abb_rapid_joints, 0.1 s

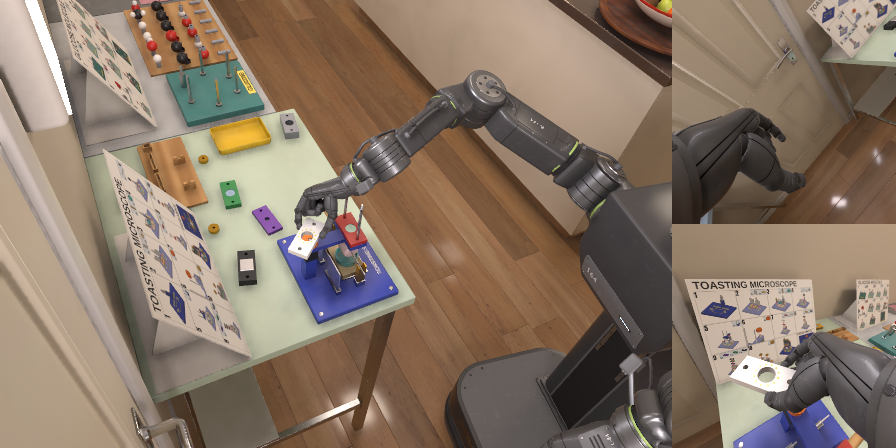R joints 118 45 -111 84 75 -55 96, 682 -242 222, 34 42 -84, 78 -63 0, 23, tips 14 14 105, 12 62 105, 5 37 53, -8 36 47, -18 35 43. L joints 143 66 -110 112 95 -81 43, 471 279 292, 0 0 -100, -100 4 0, 33, tips 13 -8 105, 12 -70 105, 5 -37 62, -9 -34 56, -18 -33 50. Torso joints 610. Base. Camera 864 415 1046, -22 -61 -76, -96 26 6
T_ROB_R: MoveAbsJ [117.7,45.4,-111.3,84.1,74.7,-55.3,96.0], vmax, fine, tool0;
T_ROB_R: g_MoveTo 22.6;
T_ROB_R: Set_thumb [13.6,14.3,104.5];
T_ROB_R: Set_index [12.4,61.6,105.4];
T_ROB_R: Set_middle [5.0,37.4,53.2];
T_ROB_R: Set_ring [-8.2,36.0,47.1];
T_ROB_R: Set_little [-18.3,34.7,43.3];
T_ROB_L: MoveAbsJ [142.5,65.8,-110.0,112.0,94.8,-81.2,42.8], vmax, fine, tool0;
T_ROB_L: g_MoveTo 32.9;
T_ROB_L: Set_thumb [13.0,-7.9,104.5];
T_ROB_L: Set_index [12.4,-70.2,105.3];
T_ROB_L: Set_middle [5.5,-36.7,62.1];
T_ROB_L: Set_ring [-8.6,-33.7,55.7];
T_ROB_L: Set_little [-18.2,-32.5,49.9];
Set_torso [610.3];
Set_base [0.0,0.0,0.0];

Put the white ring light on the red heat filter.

T_ROB_R: MoveAbsJ [118.7,53.0,-107.8,85.3,87.2,-51.6,73.7], vmax, fine, tool0;
T_ROB_R: g_MoveTo 7.9;
T_ROB_R: Set_thumb [14.5,29.9,101.8];
T_ROB_R: Set_index [14.6,45.6,101.3];
T_ROB_R: Set_middle [5.0,37.5,53.9];
T_ROB_R: Set_ring [-8.2,36.1,46.7];
T_ROB_R: Set_little [-18.3,35.7,42.4];
T_ROB_L: MoveAbsJ [142.5,65.8,-110.0,111.9,94.8,-81.3,42.8], vmax, fine, tool0;
T_ROB_L: g_MoveTo 32.7;
T_ROB_L: Set_thumb [12.9,-8.3,104.5];
T_ROB_L: Set_index [12.4,-70.3,105.3];
T_ROB_L: Set_middle [5.5,-36.7,62.2];
T_ROB_L: Set_ring [-8.6,-33.7,55.9];
T_ROB_L: Set_little [-17.4,-32.3,49.3];
